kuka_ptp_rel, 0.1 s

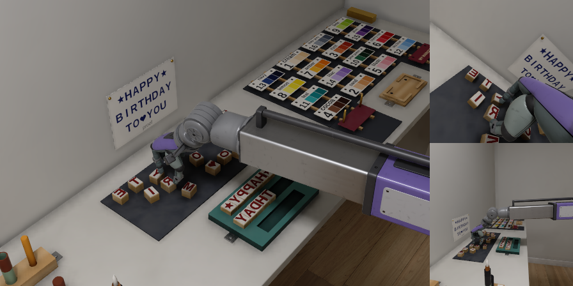R joints -16 88 230 -9 -51 15, 842 223 852, 0 0 -100, 100 7 0, 19, tips 15 21 122, 15 73 123, 7 37 86, -8 31 78, -18 32 70. Torso joints 584. Base. Camera 38 776 1743, 58 -51 -64, -67 -74 -2

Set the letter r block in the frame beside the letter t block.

PTP_REL {A1 0.06, A2 -0.54, A3 0.2, A4 0.14, A5 0.54, A6 -0.29}
GRIP(17.9)
